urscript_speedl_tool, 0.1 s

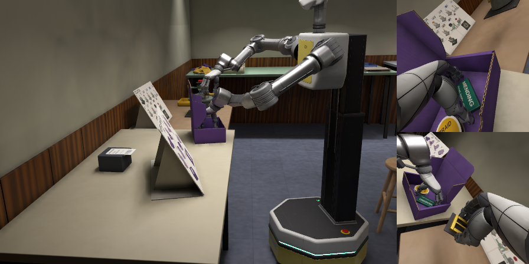R 60 403 2277, -13 98 -12, -77 -18 -62, 39, tips 14 21 134, 25 76 136, 6 76 135, -11 76 131. L 41 572 2048, 0 100 0, 76 0 -65, 97, tips 9 6 134, 25 -108 136, 7 -108 136, -11 -108 131. Base. Camera 1385, -1 28 96, 100 3 0

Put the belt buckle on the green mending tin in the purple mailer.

speedl(in_tool([0.000, 0.000, 0.000, 0.00, 0.00, 0.00]), a=5) # right
rq_move(195) # right
set_thumb([0.000, 0.000, 0.000]) # right
set_index([0.000, 0.000, 0.000]) # right
set_middle([0.000, 0.000, 0.000]) # right
set_ring([0.000, 0.000, 0.000]) # right
speedl(in_tool([0.006, 0.018, -0.192, 0.06, 0.02, -0.01]), a=5) # left
rq_move(15) # left
set_thumb([0.000, 0.000, 0.000]) # left
set_index([0.000, 0.000, 0.000]) # left
set_middle([0.000, 0.000, 0.000]) # left
set_ring([0.000, 0.000, 0.000]) # left
set_base([0.000, 0.000, 0.00])
